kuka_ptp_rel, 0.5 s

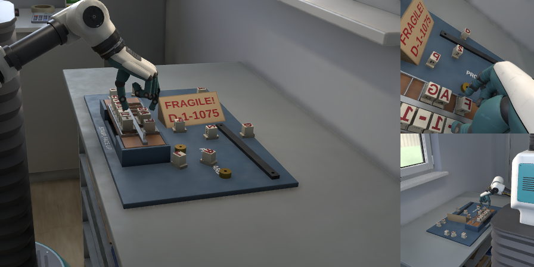R joints -7 31 126 16 -80 28, 398 -336 115, 0 1 -100, 98 -18 0, 27, tips 15 18 124, 15 77 126, 6 43 74, -10 40 66, -22 39 60. Torso joints 412. Base. Camera 153 -1426 548, 31 86 -41, 95 -32 5

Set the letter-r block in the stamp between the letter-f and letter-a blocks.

PTP_REL {A1 20.96, A2 -7.01, A3 -26.41, A4 -15.60, A5 -3.36, A6 12.46}
GRIP(27.5)
